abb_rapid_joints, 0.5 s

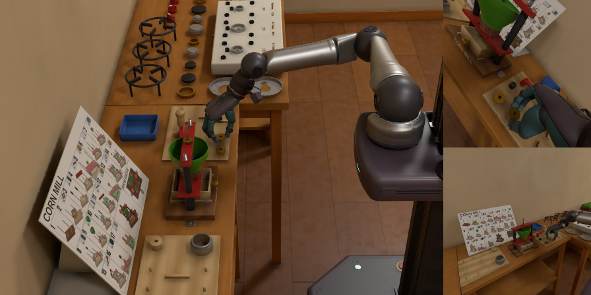R joints 87 98 88 102 -95 52 -4, 521 -197 33, 0 1 -100, 94 34 0, 21, tips 15 28 124, 25 65 126, 6 64 125, -10 43 56, -22 42 51. Torso joints 674. Base. Camera 390 1398 1279, 6 -78 -63, -100 -4 -5
MoveAbsJ [86.6,97.5,87.7,102.4,-95.0,52.2,-4.5], vmax, fine, tool0;
g_MoveTo 21.2;
Set_thumb [15.2,28.2,124.5];
Set_index [24.7,64.6,125.8];
Set_middle [5.9,64.2,125.2];
Set_ring [-10.0,43.2,55.7];
Set_little [-21.9,41.7,51.0];
Set_torso [674.3];
Set_base [0.0,0.0,0.0];

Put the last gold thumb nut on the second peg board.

MoveAbsJ [86.6,97.9,86.9,102.3,-95.6,51.5,-4.5], vmax, fine, tool0;
g_MoveTo 6.7;
Set_thumb [16.3,41.3,121.5];
Set_index [22.7,56.6,123.8];
Set_middle [5.9,59.7,123.7];
Set_ring [-10.2,43.1,55.3];
Set_little [-21.5,41.5,51.3];
Set_base [-0.1,0.1,0.0];
